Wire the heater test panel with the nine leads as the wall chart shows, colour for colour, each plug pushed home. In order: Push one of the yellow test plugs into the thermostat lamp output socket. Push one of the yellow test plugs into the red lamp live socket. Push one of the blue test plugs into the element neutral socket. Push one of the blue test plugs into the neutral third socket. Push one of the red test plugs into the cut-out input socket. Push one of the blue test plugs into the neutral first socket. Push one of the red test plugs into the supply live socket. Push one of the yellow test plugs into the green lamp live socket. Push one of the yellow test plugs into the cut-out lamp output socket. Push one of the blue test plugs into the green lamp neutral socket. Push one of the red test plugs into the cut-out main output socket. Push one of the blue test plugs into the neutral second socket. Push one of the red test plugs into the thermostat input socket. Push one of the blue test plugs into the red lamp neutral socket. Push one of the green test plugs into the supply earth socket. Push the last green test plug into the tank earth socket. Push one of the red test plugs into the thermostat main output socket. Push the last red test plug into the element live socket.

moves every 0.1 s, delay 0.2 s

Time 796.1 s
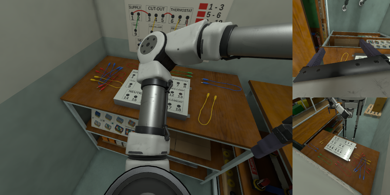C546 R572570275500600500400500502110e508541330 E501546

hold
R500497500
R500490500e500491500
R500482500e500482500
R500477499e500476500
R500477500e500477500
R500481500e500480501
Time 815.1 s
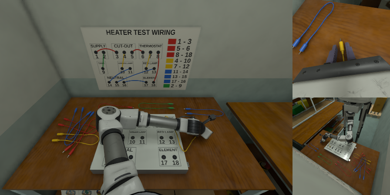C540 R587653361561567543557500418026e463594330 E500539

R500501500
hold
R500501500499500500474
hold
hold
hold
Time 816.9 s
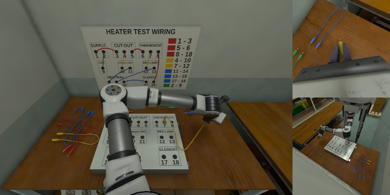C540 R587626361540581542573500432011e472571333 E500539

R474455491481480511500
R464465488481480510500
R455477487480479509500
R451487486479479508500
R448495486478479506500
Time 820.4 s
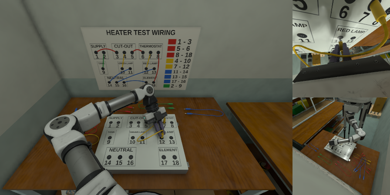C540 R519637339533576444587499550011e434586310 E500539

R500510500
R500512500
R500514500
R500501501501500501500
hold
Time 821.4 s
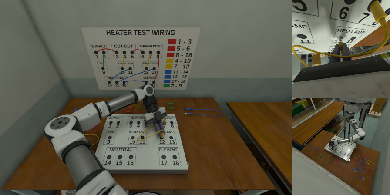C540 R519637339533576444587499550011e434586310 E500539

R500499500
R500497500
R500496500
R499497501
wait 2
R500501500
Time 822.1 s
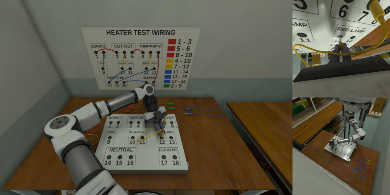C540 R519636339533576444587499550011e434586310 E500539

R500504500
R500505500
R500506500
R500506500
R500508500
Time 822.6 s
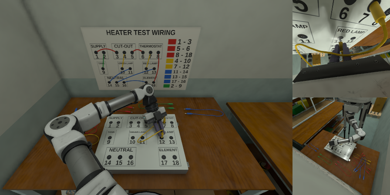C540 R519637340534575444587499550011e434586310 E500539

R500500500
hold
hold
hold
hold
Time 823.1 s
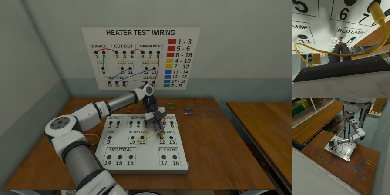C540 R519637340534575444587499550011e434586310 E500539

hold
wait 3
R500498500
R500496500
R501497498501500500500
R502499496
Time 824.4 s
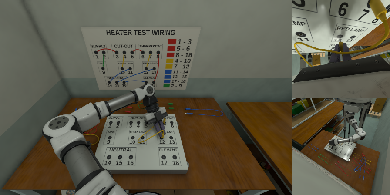C540 R520636339534576444587498550011e434586310 E500539

R500506500
R500507500
R500509500
R500500500
hold
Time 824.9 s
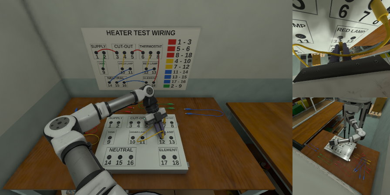C540 R520637339534575444587498550011e434587310 E500539

hold
hold
hold
R500501500
hold
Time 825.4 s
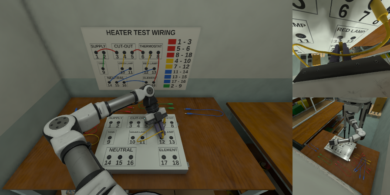C540 R520637339534576444587498550011e434586310 E500539

R500502500
hold
R500503500
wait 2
R501503500
R501503499
R500503499
R499503499
R499503500
hold
R500503501
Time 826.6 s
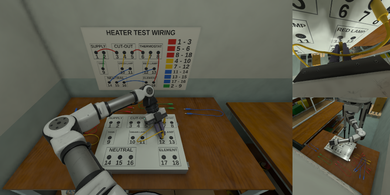C540 R520637339534576444587498550011e434586310 E500539

hold
hold
R501503501
R502503501
hold
R501503500
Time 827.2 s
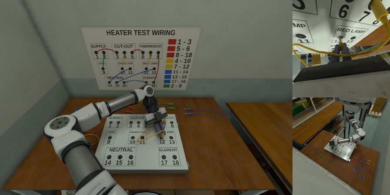C540 R520637339533576444587498550011e434586310 E500539

R502503499
R502503498
R501503498
R500503498
hold
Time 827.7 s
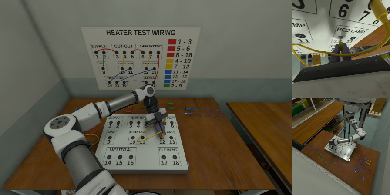C540 R520637339533576444587498550011e434586310 E500539

R499502497
R498503498
R498503499
R498503500
R497503502
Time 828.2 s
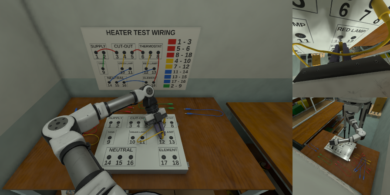C540 R520637338534576445587497550011e433586309 E500539

R497503503
R498503503
R500503503
R500503504
R501503504
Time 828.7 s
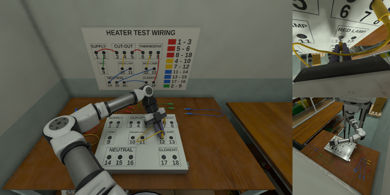C540 R519637339534575444587498550011e434586310 E500539

R502503503
R503503503
R504503503
R504503502
R504503500
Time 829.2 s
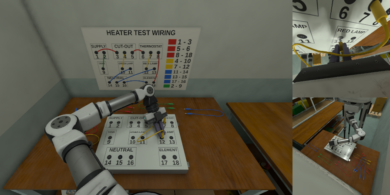C540 R520637340533575443587499549011e435586311 E500539

R504503498
R503503497
R500502499
hold
R500503500
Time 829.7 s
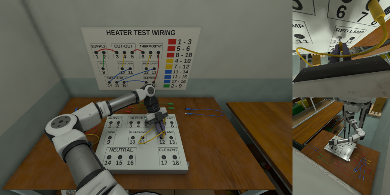C540 R521637339533576444587498550011e435586311 E500539

R500503500500501500500
hold
hold
R499504498
R499503497
R499503496
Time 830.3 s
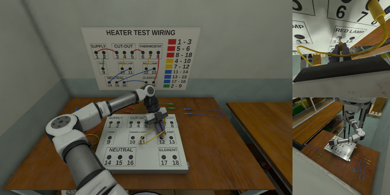C540 R521637339533576444587498549011e435586311 E500539

R500503498
R500503500
hold
hold
R500503500500499501500
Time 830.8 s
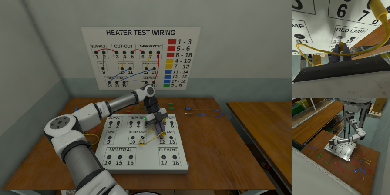C540 R520637339533576444587498549012e434586310 E500539

hold
hold
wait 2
R500503500500501500500
R499502499
R499503497
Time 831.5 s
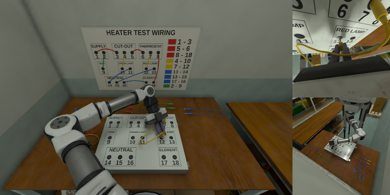C540 R520637339533576444587498550012e434586310 E500539

R498503497
R498503498
R499503500
R500503501500499501500
hold
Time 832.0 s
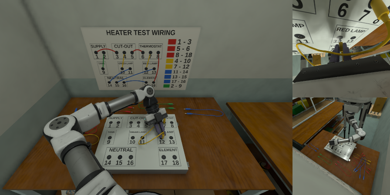C540 R520637338534576444587498549012e434586310 E500539

hold
R497503503
R495503504
R495503503
hold
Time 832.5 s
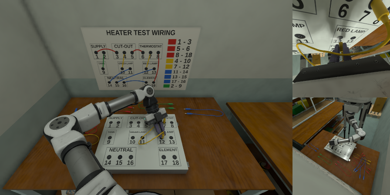C540 R520637339534575444587498550012e434586310 E500539

R497503503
R497503504
R499503503
R500503502
R502503502
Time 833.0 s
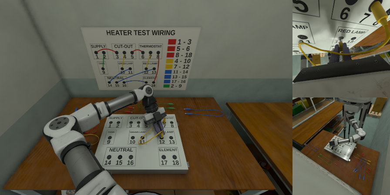C540 R519637340534575444587498550012e434586310 E500539

R502503502
R503503502
hold
R501501499
R500502499
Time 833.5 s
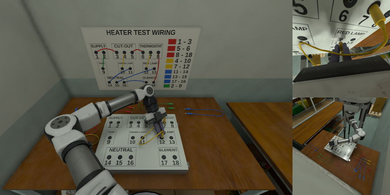C540 R520638340533576444587499550012e434586310 E500539

R500502499499500500500
R500503499499500501500
R500503500
R500504500
hold
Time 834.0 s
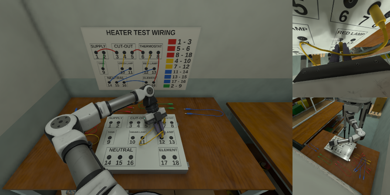C540 R519638340533576444587499550012e434586311 E500539

R500504499
R499504499
R499505499
hold
R500504500
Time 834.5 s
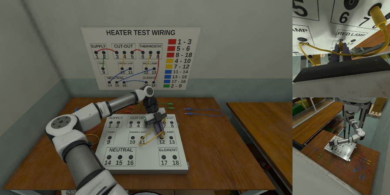C540 R519639340533576444587499550012e435586311 E500539

R500504500499500500500
hold
R500505499
R500505499500500500500
R500504499499500500500
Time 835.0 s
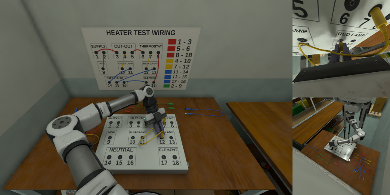C540 R519639340534575443586499550012e435587311 E500539

R500500500500500500500
hold
hold
hold
hold
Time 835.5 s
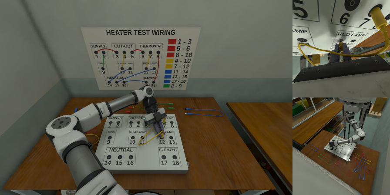C540 R519639340534575443586499550012e435587311 E500539

hold
R500501501
R500502501499500499500
R500503501
R500506501
R500508501500500500500
R500510501
R500511500
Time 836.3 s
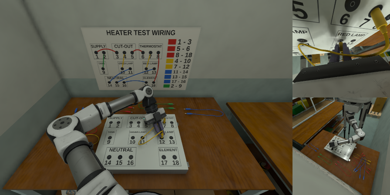C540 R519639340535574442587499550012e435588311 E500539

R500512500
R500514500
R500512500
hold
R500501501500500500500
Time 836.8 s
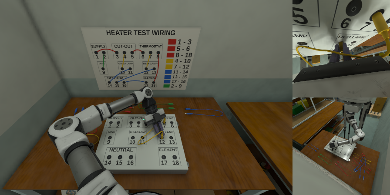C540 R519641341536573441586498550012e435589311 E500539

R500502500501500501500
hold
hold
hold
hold
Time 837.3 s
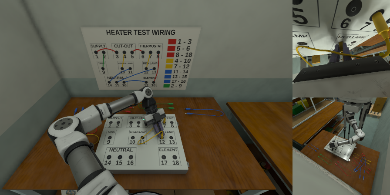C540 R519641340535573441587498550012e435589311 E500539

R500500500500500500500
hold
hold
hold
hold
R500500500500500500517
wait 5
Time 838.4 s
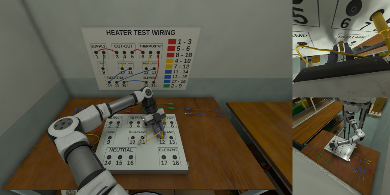C540 R519641340535573441586498550028e435589311 E500539

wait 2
R496491508500500502500
R492479514500500504500
R491463516503498505500
R493452514506497506500
R501444513512495508500
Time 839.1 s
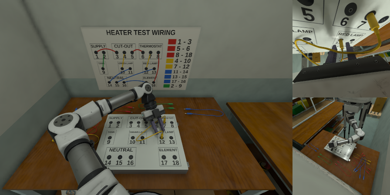C540 R517635344533574441586501550029e436586312 E500539

R514446514516493511515
R531460521519491513500
R544477530519491515500
R551490535519491516500e549466526
R552497536520490517500e554481529
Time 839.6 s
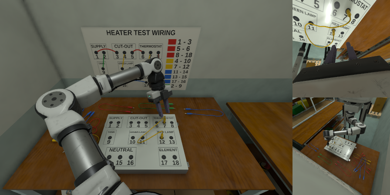C540 R524611354523591467579502561040e440562313 E500539

R551500535520490517500e559490530
R550500535519490518500e566494528
R550500535518490519500e574491523
R550502534517490520500e581491516
R550505534517490520500e589496511
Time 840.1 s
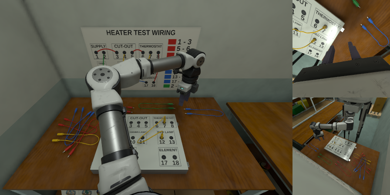C540 R550609372495600501567502574044e469552327 E500539

R549512534517490521500
R544525531516490522500
R536539526514490522500
R523549516512491520500
R510552508511493518500
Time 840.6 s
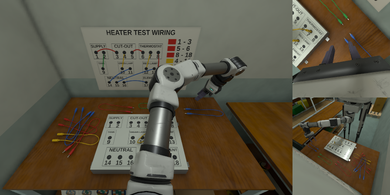C540 R574615388458587524552502586044e515553332 E500539

R502548503509494515500
R499542500506495512500
R499532500504497509500
R499524500503498506500
R500515500
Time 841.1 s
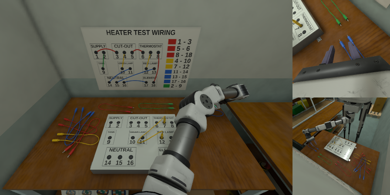C540 R579638391433569529541501591044e542574327 E500539

R500509500
R500504500
hold
hold
hold
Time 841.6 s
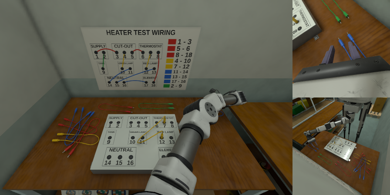C540 R579643391431565530540500592044e547581325 E500539

R489514504500501500487
R480527508
R480528508500501499500
R489519505500502499500
R495510502
R498506500
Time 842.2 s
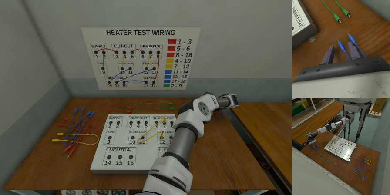C540 R573651393431566531541500591037e542583328 E500539

hold
hold
R499502500499499500470
hold
R499502501500500500500
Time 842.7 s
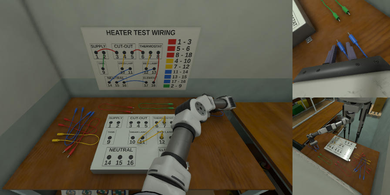C540 R572654394432566532542500591031e540584329 E500539

hold
hold
hold
R500502500
hold
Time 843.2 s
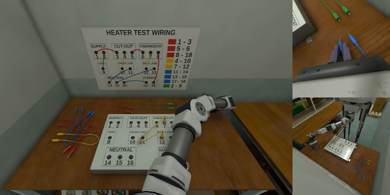C540 R572654394432566531542500591012e541584329 E500539

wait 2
R500486500
R500468500499500499500
R499449500497500494500
R499441499495501489500
R499436500493501486500
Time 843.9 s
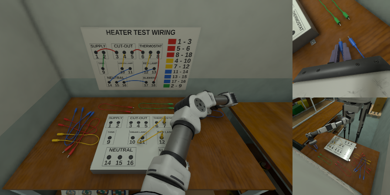C540 R572646394433567531542500591012e539580329 E500539

R500436499492501485500
R498436496492501483500
R494438491492501482500
R484450477491501482500
R475466462490501482500
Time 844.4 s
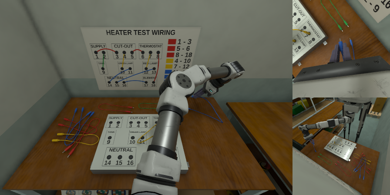C540 R571614393454586523544500590012e523558332 E500539

R467483451490501482500
R463494446489501481500e415497494
R462500445489501481500e413515492
R462502445488501481500e417522486
R463502445488501481500e421522478
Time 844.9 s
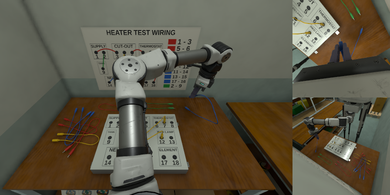C540 R557601372485598509546499589012e488546329 E500539

R463502445488501481500e425527472
R463501445489501481500
R462502445489501481500e433532459
R463503444489501482500e438534453
R464505445489502482500
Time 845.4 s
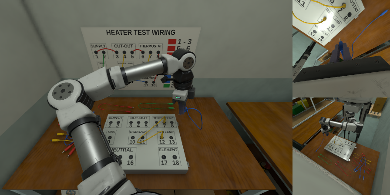C540 R538601344519598491548499588012e448558317 E500539

R466516449489502483500
R470530456489501484500
R480543470490501485500
R490549484492501487500
R496549494495501491500e498551478
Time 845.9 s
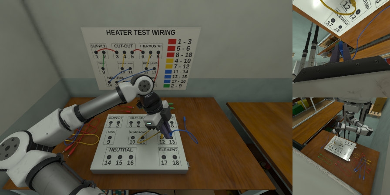C540 R521610318546585474549500587012e420580291 E500539

R499544498497500495500
R500533500499500498500
R500521501
R500510501
R500503500500500500500
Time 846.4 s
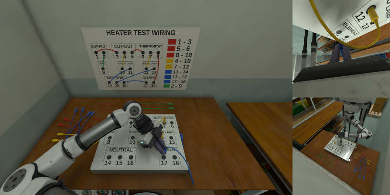C540 R520631316556576468550500586012e417604279 E500539

hold
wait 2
R500503500
R500505499499500499500
R500506499
R500505500
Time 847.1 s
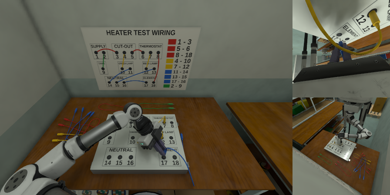C540 R520633316556576468550500586012e418605279 E500539

R500505500
R500505500
R500506500
R500506500
R500505500
